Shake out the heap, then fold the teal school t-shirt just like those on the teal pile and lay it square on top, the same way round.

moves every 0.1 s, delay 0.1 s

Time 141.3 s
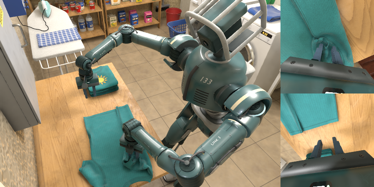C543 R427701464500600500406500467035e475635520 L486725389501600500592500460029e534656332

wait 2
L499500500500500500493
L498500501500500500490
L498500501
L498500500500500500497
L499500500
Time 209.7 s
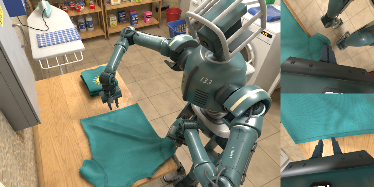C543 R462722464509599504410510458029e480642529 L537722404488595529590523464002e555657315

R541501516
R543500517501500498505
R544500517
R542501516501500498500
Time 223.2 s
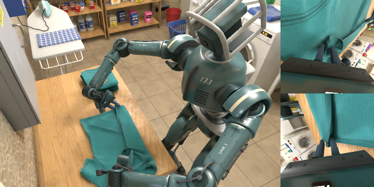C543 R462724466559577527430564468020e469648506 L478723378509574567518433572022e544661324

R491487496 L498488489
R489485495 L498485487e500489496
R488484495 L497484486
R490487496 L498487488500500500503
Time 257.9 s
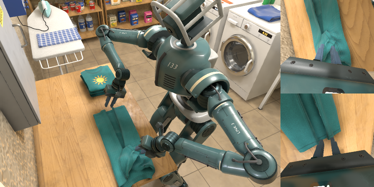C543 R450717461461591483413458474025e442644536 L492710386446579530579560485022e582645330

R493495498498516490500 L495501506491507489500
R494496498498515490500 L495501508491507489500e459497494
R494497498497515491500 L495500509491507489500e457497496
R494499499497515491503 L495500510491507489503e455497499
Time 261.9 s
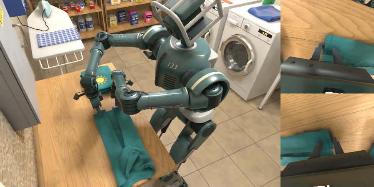C543 R436726455513599497459509591035e441651529 L462725468494599488541491409034e486652404

R500507500 L500507501
R500506500 L500506500
R500505500 L500505500
R500505500 L500506500
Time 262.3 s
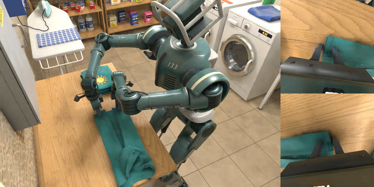C543 R436728455513599496459509591035e441652529 L462727468494599488541491409034e486653405

R500504500 L500508500
R499503500
L500509500
hold
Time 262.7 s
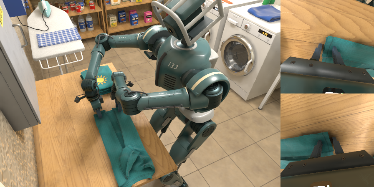C543 R437730455513599497459509591035e441653528 L462727468494599488541492409034e486653405

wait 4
R498501501
hold
hold
hold
R500502500 L500507500
L500505500
R499503500 L500504500
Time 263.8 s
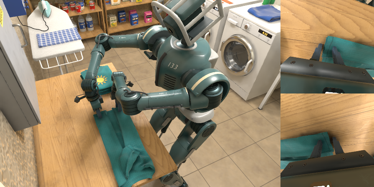C543 R436730455513599496459509591035e441653528 L462727468494599488541491409034e486653405

R499504500 L500502500
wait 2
R501504498500500500492 L501502498500500500493
R502504496501500500485 L502502495501500501486
R502503494 L502501494
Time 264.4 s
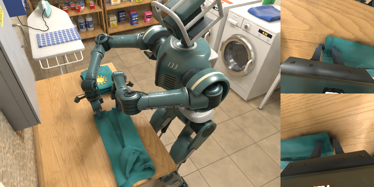C543 R436730455513599497459508591031e441653528 L462727468494599488541491409028e486653405

R502503495501500500490 L502502494501500500490
R502503496501500501490 L502502495501500500500
R502503497501500501491 L502502496501500500493
R501504498 L501502496
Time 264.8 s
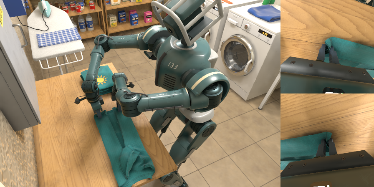C543 R437730453512599498459507591008e440653526 L463727466493599490541493409010e486652401

R501504498501500500500 L501502497501500500500
R501504498502500500500
L501502498
R501504499
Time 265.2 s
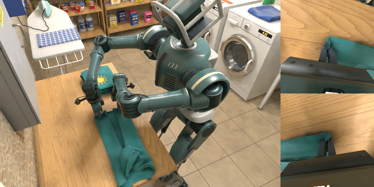C543 R438730452511599499459505591007e440653524 L463727465493599491541494409006e486652400

L500502499500500500500
hold
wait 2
R502499497502500500500 L502498496502500501500
R503495495503500501500 L503494494503500501500
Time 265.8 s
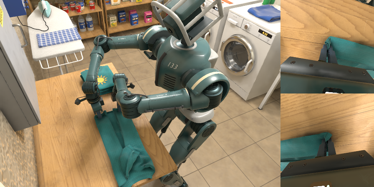C543 R438729452511599500459505591007e440653524 L463727465492599491541495409006e486652399

R503492493504500502495 L503492492504500501495
R504490492504500502500 L503490492504500502500
R504488492504500501500 L504489492504500502500
R504487491503500501500 L504489491504500501500
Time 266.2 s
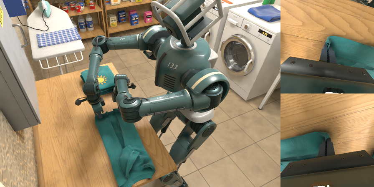C543 R439726449509599506459499591004e439652519 L465723461490599497541501409003e487650393

R503487490503500502500e497489484 L504488490504499501500
R504487490504500502500e497489483 L504488490503499501500
R505487489504500502500 L505487489503500502500
R505486488504500501500 L505486488504500502500
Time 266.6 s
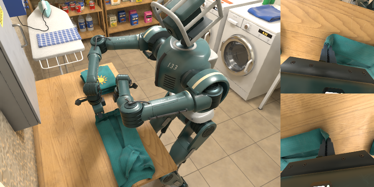C543 R441720444506599512459492591004e437647511 L467717456487599502541508409003e488647383

R506484486504500501500 L505484487504500502500
R507484485504500502500 L506484485504500501500
R507483485504500502500 L507483484504500501500
R507482484504500502500 L507483484504500501500
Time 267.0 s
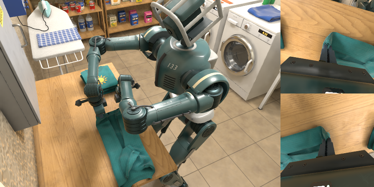C543 R443714439504599517459486590004e437644505 L469711451485599508541513410003e491644375

R507483483504500502500 L507483484504500502500
R507484483504500502500 L507483483504500502500
R507484483504500501500 L507483483504500501500
R507485483504500501500 L508485483504500501500
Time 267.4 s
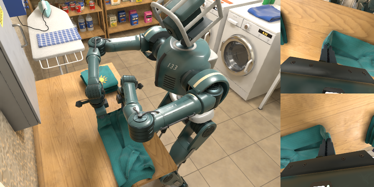C543 R447705431501597523460479589004e439640492 L472703443482597514541520411003e498640362

R507485483503500502500 L507486483504500502500
R507486483503500502500 L507486483504500502500
R508486483504500502500 L507486484504500501500
R508487483504500502500 L507487484504500501500
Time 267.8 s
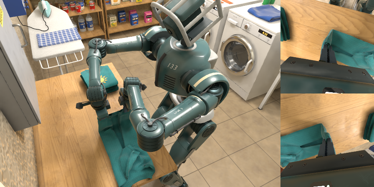C543 R450699424499596528460474588004e442637482 L476697436480596520540527412003e506638352

R507487483504500502500 L507487483504500502500e522494478
R507488483504500501500e512488475 L507487483504500502500e522493480
R508488483504500502500e514483474 L507487483504500502500
R508489483504500502500e516483474 L507488483504500502500
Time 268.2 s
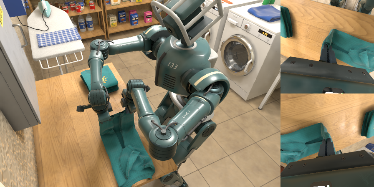C543 R453694416496594534461468586004e447632472 L479691428477594525539533414003e515636343

R507488482504500502500e518483474 L507488482504500502500
R507488482504500502500 L507489482504500501500
R507488482504500502500 L507489482504500502500
R507490484504500502500 L507490484504500502500
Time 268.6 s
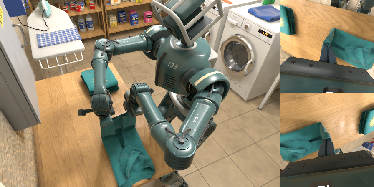C543 R456688408494592539462462584004e455627461 L482686421474592530538538416003e528635335

R505494490 L504494490503500501500
hold
L499500500
hold
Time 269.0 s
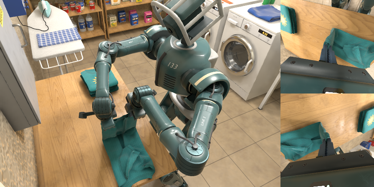C543 R457687406493591541462460583004e457627458 L483685418474591533537541417003e532636333

hold
hold
R500500499
hold
hold
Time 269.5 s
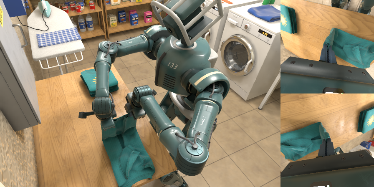C543 R457687406493591541462460583004e458627458 L483685418474591533538541417003e532636333

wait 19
L500500501
R500500501 B500501500
R499500503 L499500502 B500503500
R498500503 L498500503 B500504500
R498500503 L498500504 B500504500
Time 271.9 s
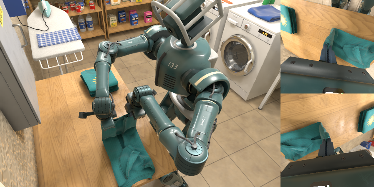C543 R457687406493591541462460583004e457626458 L483685418474591533538541417003e532636333

R498500504 L498500505 B500504500
R497500506 L498500505 B500505500
R497500506 L497500505 B500507500
R497500506 L497500506 B499508500
